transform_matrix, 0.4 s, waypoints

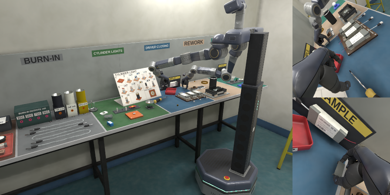R 573 -191 22, 0 1 -100, 94 -34 -1, 24, tips 15 19 124, 15 73 125, 7 44 70, -10 40 62, -21 39 56. L 582 150 116, -1 -3 -100, 35 94 -3, 37, tips 15 -11 124, 15 -83 125, 7 -44 74, -10 -40 66, -21 -39 60. Base. Camera -512 1675 733, 61 -70 -36, -76 -65 -3
right matrix: 0.340 0.941 -0.004 0.573 0.941 -0.339 0.007 -0.191 0.005 -0.006 -1.000 0.022; gripper: 0.024; thumb: 0.015 0.019 0.124; index: 0.015 0.073 0.125; middle: 0.007 0.044 0.070; ring: -0.010 0.040 0.062; little: -0.021 0.039 0.056
left matrix: -0.936 0.352 -0.006 0.582 0.352 0.935 -0.028 0.150 -0.004 -0.029 -1.000 0.116; gripper: 0.037; thumb: 0.015 -0.011 0.124; index: 0.015 -0.083 0.125; middle: 0.007 -0.044 0.074; ring: -0.010 -0.040 0.066; little: -0.021 -0.039 0.060
base: 0.000 0.000 0.000

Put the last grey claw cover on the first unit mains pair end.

right matrix: 0.251 0.968 0.000 0.566 0.968 -0.251 0.008 -0.184 0.007 -0.002 -1.000 0.092; gripper: 0.009; thumb: 0.016 0.036 0.120; index: 0.017 0.055 0.121; middle: 0.007 0.044 0.066; ring: -0.010 0.040 0.058; little: -0.021 0.040 0.053
left matrix: -0.936 0.351 -0.006 0.582 0.351 0.936 -0.041 0.150 -0.009 -0.040 -0.999 0.115; thumb: 0.014 -0.011 0.124; index: 0.015 -0.082 0.125; ring: -0.010 -0.041 0.066; little: -0.021 -0.039 0.059
